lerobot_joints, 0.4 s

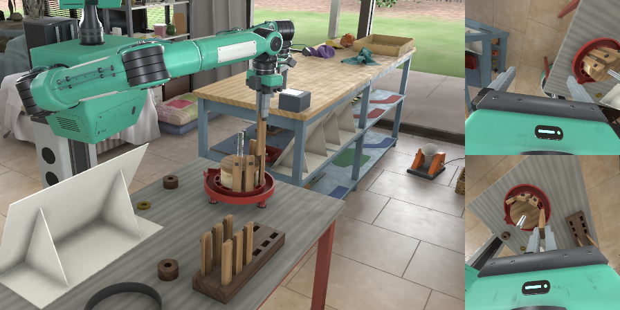R joints 109 4 -96 70 -71 93 2, 626 70 322, 0 0 -100, 89 -45 0, 11. L joints 97 62 -79 102 97 -106 41, 559 378 304, 0 -1 -100, 0 -100 1, 110. Torso joints 581. Base. Camera 1111 -1149 768, -39 82 -41, 90 44 2
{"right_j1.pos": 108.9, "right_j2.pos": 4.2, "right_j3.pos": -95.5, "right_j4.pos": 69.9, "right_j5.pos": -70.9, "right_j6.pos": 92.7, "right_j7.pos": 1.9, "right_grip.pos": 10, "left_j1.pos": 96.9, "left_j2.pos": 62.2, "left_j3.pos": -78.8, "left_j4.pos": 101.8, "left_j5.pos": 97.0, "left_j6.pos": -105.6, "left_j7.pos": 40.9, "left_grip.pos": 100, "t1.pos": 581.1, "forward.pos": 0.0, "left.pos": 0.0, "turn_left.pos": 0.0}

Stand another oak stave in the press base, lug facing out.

{"right_j1.pos": 104.0, "right_j2.pos": 4.4, "right_j3.pos": -96.8, "right_j4.pos": 72.7, "right_j5.pos": -75.1, "right_j6.pos": 88.8, "right_j7.pos": -9.6, "right_grip.pos": 0, "left_j1.pos": 96.9, "left_j2.pos": 62.2, "left_j3.pos": -78.8, "left_j4.pos": 101.7, "left_j5.pos": 97.0, "left_j6.pos": -105.6, "left_j7.pos": 40.9, "left_grip.pos": 100, "t1.pos": 581.1, "forward.pos": 0.0, "left.pos": 0.1, "turn_left.pos": 0.0}
